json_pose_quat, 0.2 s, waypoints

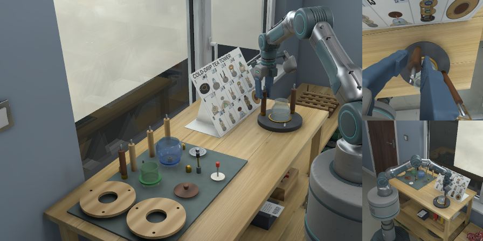R 554 -461 122, 1 -1 -100, -39 -92 0, 31. Base. Camera -190 1222 946, 52 -72 -46, -82 -57 -4
{"arm": {"position": [0.554, -0.461, 0.122], "rotation": [0.002, 0.980, -0.197, 0.003], "gripper": 0.031}, "base": [0.000, 0.000, 0.000]}

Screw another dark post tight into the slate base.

{"arm": {"position": [0.560, -0.462, 0.122], "rotation": [0.002, 1.000, 0.029, 0.002], "gripper": 0.038}}
